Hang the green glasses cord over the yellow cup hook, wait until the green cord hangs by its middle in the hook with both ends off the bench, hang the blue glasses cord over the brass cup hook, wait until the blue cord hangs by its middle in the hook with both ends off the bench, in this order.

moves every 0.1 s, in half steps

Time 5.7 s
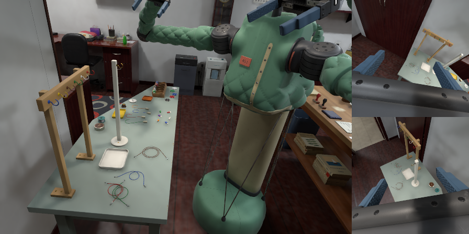C528 R471516505462562431409487538110e456556637 L551507381415549479472493596110e680563348

R503498501 L503498501
hold
L498502501502500499500
L488508504504498498500
L478516504506498499500e477502498
L467524505508496498500e471504496
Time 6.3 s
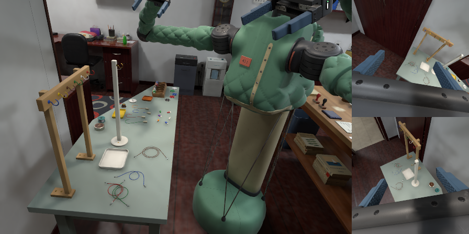C528 R471516505462562431409487538110e456556637 L547510382416551480471490595110e677563348

L458530505509496496500e462504495
L447540511513494494500e450504494
L437546513514494493500e445504494
L431556519514492493500e437504496
L427564523516490492500e431504496
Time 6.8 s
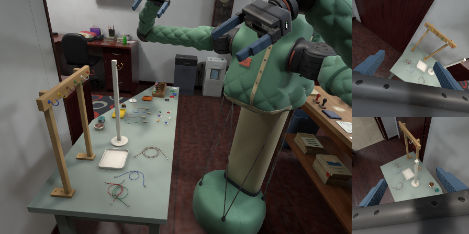C528 R471516505462562431409487538110e456556637 L531523385421558481464481591110e666563346

L420572529515490490500e431498496
L416580533514488488500e425494497
L414586539513486489500e420492500
L415596545512486487500e414494503
L419598547510486488500e413492505
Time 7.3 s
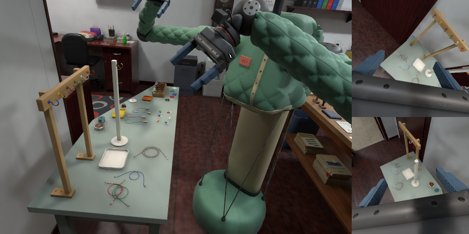C528 R471516505462562431409487538110e456556637 L508545394430568480452475584110e647561346

L419608552509484487500e406490509
L423612552504482487500e402486514
L430616553501482488500e403482517
L441618552499482489500e407482520
L448618548496482491500e411476520
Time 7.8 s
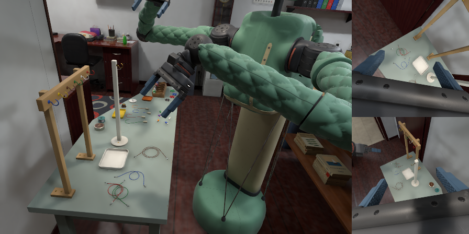C528 R471516505462562431409487538110e455556637 L490573406440575472438478575110e623556349

L456616542494482492500e410472525
L462618537490482494500e412468526
Re498506496 L471612528488482495500e414472530
L479606520485484496500e420474531
L486596512484486499500e423470534
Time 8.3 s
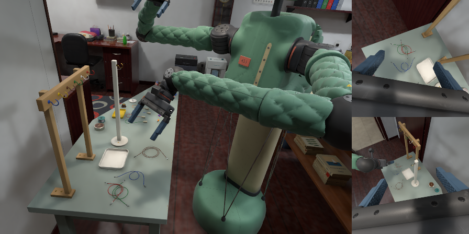C528 R471516505462562431409487538110e455556636 L479606414451574455425490565110e602548356

R507498501 L493592504483488502500e431470532
L496582496484488504500e431472537
L497574490484490504500e436476537
Re498508496 L501566484484490504500e439476535
L503552479482492504500e445474534
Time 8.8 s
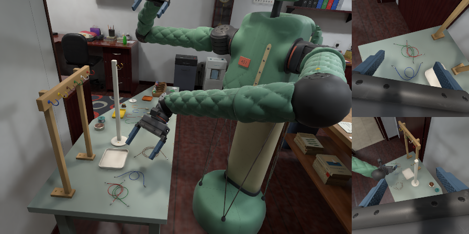C528 R471516505462562431409487538110e455557635 L478627412454565439419496558110e587540364

L504546478483494506500e453478530
L506538477485496505500e457484530
Re500506500 L506530477487496504500e463484525
R504496498 L504522476489498505500e471486521
L504516482491498504500e472490521
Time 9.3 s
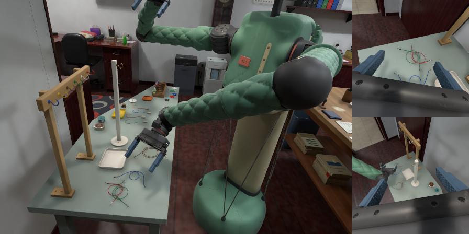C528 R471516505462562431409487538110e455556636 L478636406453554431417499556110e577533370

L506512486e478496518
L504506491496500502500e484500513
L504500494e490504507
L504498498498500501500
hold
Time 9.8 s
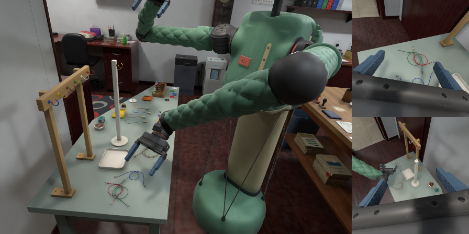C528 R471516505462562431409487538110e455556636 L478637404452552429417500556110e575531372

hold
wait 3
L504494500
hold
L504494500
hold
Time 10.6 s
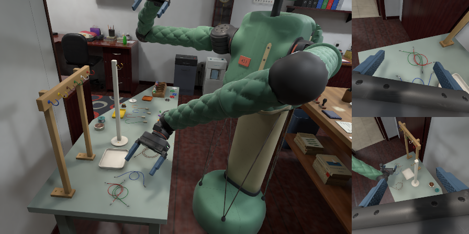C528 R471516505462562431409487538110e455556636 L479637404452552429417500556110e575531372

hold
L497510490498500501460
L489524479496500502460
L480542465494500505460
L473552455492500506460e482546509
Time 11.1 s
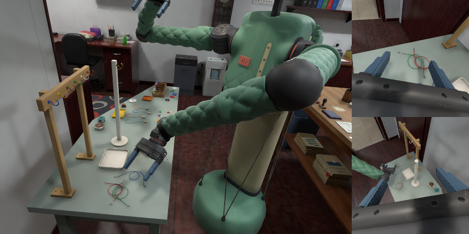C528 R471516505462562431409487538110e455556636 L475643399451548427417500556076e574535372

L471560452492502506460e478552513
L471554456492502506460e477548516
L483548471494502505470
L492540484
L498530492500500500500
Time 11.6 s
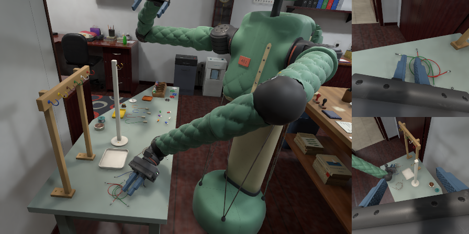C528 R471516505462562431409487538110e455557636 L470656391449543425417500556017e571546374

L500522496
L502512499
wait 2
L502502499
L501504497
hold
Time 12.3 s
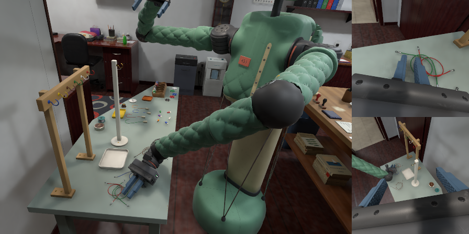C528 R471516506462562431409487538110e455556636 L469659390449543425417500556017e571549374

hold
hold
L499504498502500499496
hold
hold
L501504497500500500496
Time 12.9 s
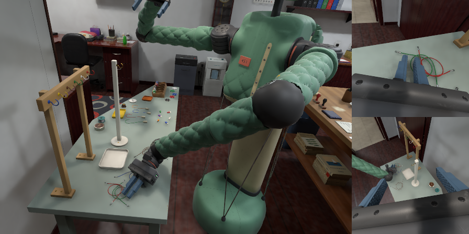C528 R471516505462562431409487538110e455557635 L469659390449543425417500556014e571549375

hold
L501504497502500499497
L501504497502500499500
L503504496502500499497
hold
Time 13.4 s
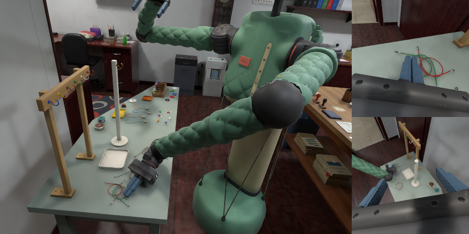C528 R471516506462562431409487538110e455557635 L469659390449543425417500556001e571549375

L501504497500500500497
hold
hold
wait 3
L501488497e494494505
Re503504505 L496472502
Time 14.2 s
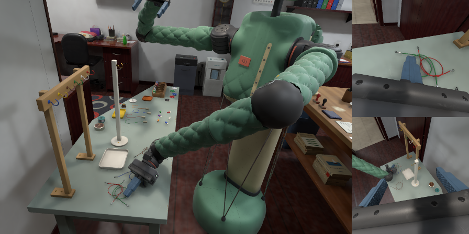C528 R471516505462562431409487538110e455556636 L469659390449542425417500556000e570549375

L482458518504498498500
L471460535505498497500e474490524
Re500504500 L460456545505498497500e462486530
L458460546505496497500e460490536
L458460546505496497500e462496535
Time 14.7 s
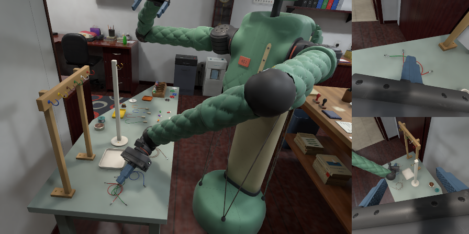C528 R471516506462562431409487538110e455556636 L461649398452546426416500554000e565543379

L459460543504496496500
L462450539505496497500
L468438534505494497500
L481424521505494497500e487466515
L492414511505494497500e496456509
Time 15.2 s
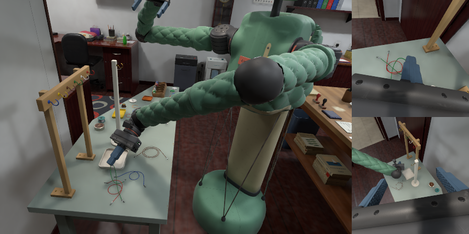C528 R471516505462562431409487538110e455556635 L452638407456551426414500551000e560537384

L501408502505494497500e506456499
L505408497507494496500e510456497
L506412495507494496500
L504420496505494497500
L504436496504494498500
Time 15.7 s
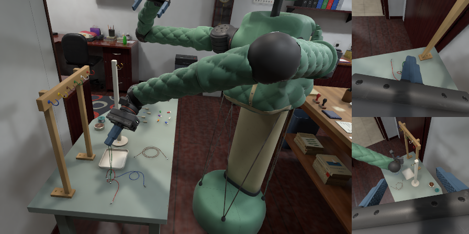C528 R471516506462562431409487538110e455556635 L451614407462556427411500546000e564523382

L504454498
L504476500502498499500
hold
hold
hold
